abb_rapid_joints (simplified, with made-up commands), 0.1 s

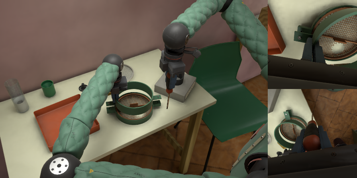R joints 111 33 -82 126 115 -95 -138, 509 -11 286, 0 0 -100, -80 60 0, 28. L joints 93 33 -90 104 92 -91 28, 752 45 93, 0 1 -100, -69 -72 -1, 4. Torso joints 518. Camera 190 665 940, 43 -59 -68, -81 -59 -1
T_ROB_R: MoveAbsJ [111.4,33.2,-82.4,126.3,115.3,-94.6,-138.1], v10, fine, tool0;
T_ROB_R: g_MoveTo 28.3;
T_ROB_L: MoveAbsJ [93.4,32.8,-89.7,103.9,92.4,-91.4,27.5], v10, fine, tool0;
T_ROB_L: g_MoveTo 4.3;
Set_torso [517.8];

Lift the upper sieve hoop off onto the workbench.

T_ROB_R: g_MoveTo 0.0;
T_ROB_L: MoveAbsJ [93.2,33.2,-89.4,103.9,92.7,-91.2,27.0], v20, fine, tool0;
T_ROB_L: g_MoveTo 0.0;
